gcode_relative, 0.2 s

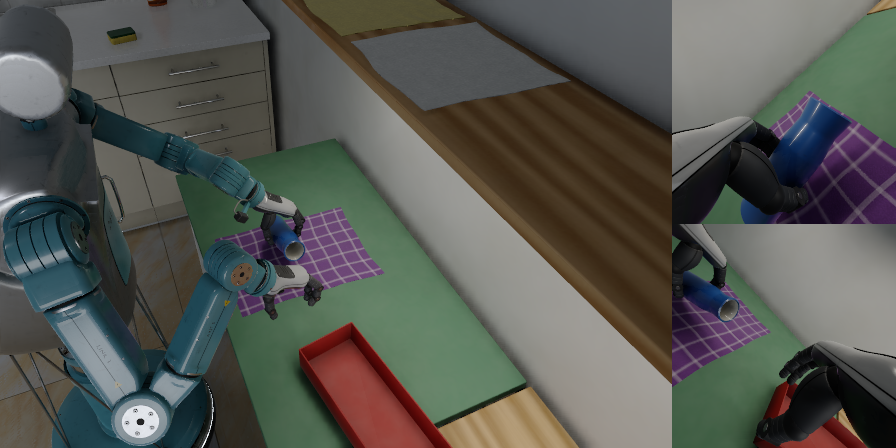R 442 -299 138, 2 1 -100, 99 15 2, 62, tips 15 8 124, 21 85 126, 4 86 125. L 504 -45 76, -2 -5 -100, -100 1 2, 44, tips 16 -17 124, 21 -75 125, 4 -77 125. Base. Camera 274 -910 938, 29 68 -68, 92 -38 1

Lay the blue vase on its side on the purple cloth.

T1 G91 G1 X0.0 Y0.0 Z0.0 A0.0 B0.0 C0.0 S62.5
T2 G91 G1 X1.2 Y1.8 Z-11.0 A7.7 B-0.4 C0.4 S29.1
